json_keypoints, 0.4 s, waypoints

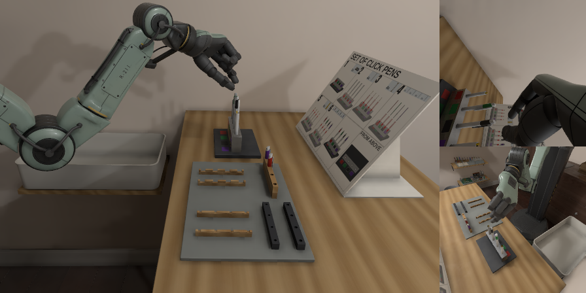R 757 227 1022, 65 -18 -74, 51 82 25, 7, tips 20 37 148, 21 73 150, 8 53 89, -14 48 80. Camera 544 -578 1225, 20 88 -43, 98 -21 3
{"arm": {"points": [679.1, 248.5, 1110.8, 750.6, 216.4, 1018.9, 764.1, 238.3, 1025.6], "thumb": [19.7, 37.0, 148.4], "index": [21.1, 72.7, 149.7], "middle": [8.2, 52.7, 89.2], "ring": [-13.8, 48.2, 79.5]}}

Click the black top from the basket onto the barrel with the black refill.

{"arm": {"points": [728.7, 256.4, 1130.0, 759.2, 223.8, 1017.8, 779.8, 239.1, 1021.9], "thumb": [19.7, 38.0, 148.5], "index": [21.0, 74.6, 150.0], "middle": [7.7, 52.7, 89.2], "ring": [-13.3, 48.2, 79.4]}}
